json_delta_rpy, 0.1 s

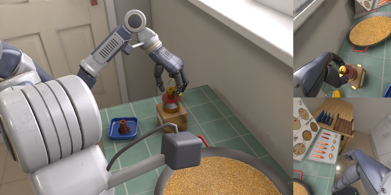R 458 -256 279, 25 18 -95, -2 -98 -19, 96, tips 15 -12 123, 21 106 124, 4 106 125, -13 107 122, -28 104 102. L 534 350 151, -1 0 -100, -88 47 0, 36, tips 16 -22 124, 24 -73 125, 6 -73 125, -10 -41 61, -22 -40 56. Base. Camera 481 -352 633, -3 81 -58, 100 -3 -8

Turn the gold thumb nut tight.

{"left": {"position": {"x": 0.2, "y": -0.9, "z": 0.0}, "rotation": {"roll": -0.1, "pitch": 0.0, "yaw": 11.7}, "ring": {"ring_x": 0.0, "ring_y": 0.0, "ring_z": 1.5}, "little": {"little_x": 0.1, "little_y": 0.6, "little_z": 1.2}}}
